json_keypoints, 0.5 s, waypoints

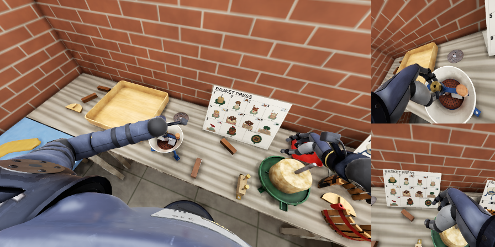R 449 -269 1100, 18 47 -87, 93 -37 0, 27, tips 15 18 125, 15 76 125, 6 44 74, -10 40 66, -21 39 60. L 450 238 958, 0 -1 -100, -86 -51 0, 22, tips 17 -29 124, 25 -68 125, 7 -66 125, -10 -43 56, -22 -41 51. Base. Head 17 55. Camera 119 22 1568, 55 17 -82, 29 -96 0
{"right": {"points": [427.3, -324.6, 1203.5, 427.7, -260.0, 1099.6, 471.2, -277.4, 1099.5], "thumb": [15.1, 17.9, 124.6], "index": [14.8, 76.1, 125.3], "middle": [6.2, 43.5, 74.2], "ring": [-9.6, 40.0, 66.2], "little": [-21.3, 39.2, 59.8]}, "left": {"points": [450.1, 238.5, 1078.3, 431.8, 227.1, 958.4, 468.2, 248.6, 958.3], "thumb": [16.9, -29.5, 123.8], "index": [24.9, -67.7, 125.4], "middle": [6.7, -65.9, 124.6], "ring": [-10.1, -42.6, 56.1], "little": [-21.7, -41.5, 51.4]}, "base": [0.0, 0.0, 0.000], "head": [0.297, 0.959]}

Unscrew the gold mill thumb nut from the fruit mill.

{"right": {"points": [427.2, -325.3, 1203.0, 428.0, -260.4, 1099.4, 471.1, -277.9, 1099.3], "thumb": [15.2, 17.7, 124.7], "index": [15.4, 75.3, 125.6], "middle": [6.5, 43.3, 74.3], "ring": [-9.6, 39.9, 65.5], "little": [-20.8, 38.7, 60.0]}, "left": {"points": [450.0, 234.1, 1079.2, 439.2, 224.8, 959.3, 460.5, 243.3, 959.2], "thumb": [20.0, -55.5, 113.8], "index": [21.8, -52.7, 120.4], "middle": [5.7, -53.8, 119.6], "ring": [-10.2, -42.8, 55.8], "little": [-21.0, -40.6, 52.2]}, "base": [0.2, 0.0, 0.001], "head": [0.310, 0.959]}
